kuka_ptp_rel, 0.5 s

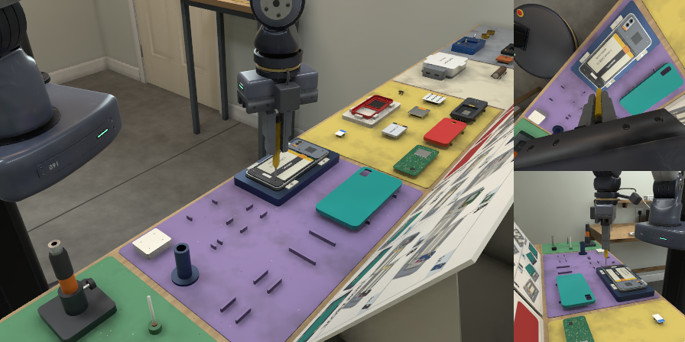R joints -14 43 88 0 49 61, 506 113 100, 0 0 -100, 72 69 0, 11. Torso joints 545. Base. Camera 713 -456 449, -33 77 -55, 92 38 -1

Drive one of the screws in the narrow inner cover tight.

PTP_REL {A1 -0.03, A2 -0.15, A3 0.30, A4 0.14, A5 0.01, A6 63.09}
GRIP(0.2)
